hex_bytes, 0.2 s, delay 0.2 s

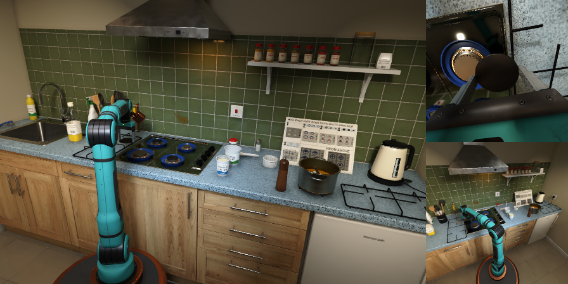R -541 627 1648, -1 100 -1, -97 -1 24, 91. Base. Camera 720, 1 36 93, 100 -3 0

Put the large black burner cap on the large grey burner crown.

8187388827FF7FE7AD43F800800800
